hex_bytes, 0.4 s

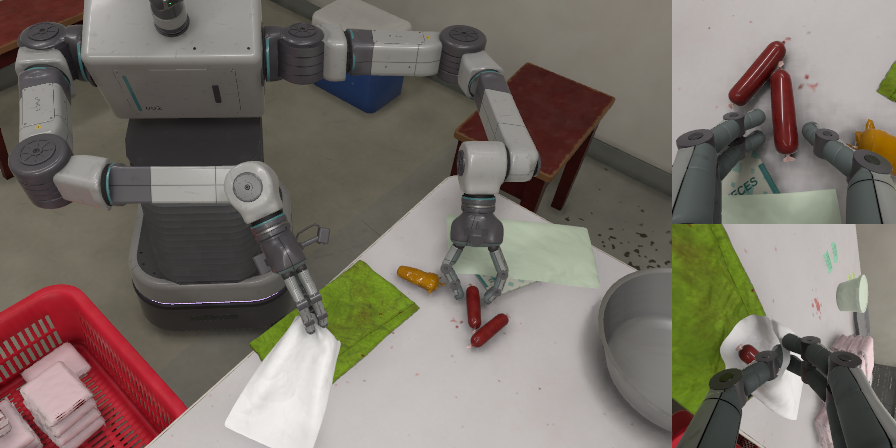R 2 855 590, 44 66 -61, 20 -74 -64, 0, tips 0 -3 146, 12 6 148, -12 6 147. L 292 926 709, 3 81 -59, -96 19 22, 35, tips 0 26 146, 12 -26 147, -12 -26 147. Camera 948, 3 73 68, 100 -4 0

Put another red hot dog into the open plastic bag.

800800800800800800FFF8008008008008008008008008007F280B80981E81B7ECD3A8007A17FE8008617FF8008507FF
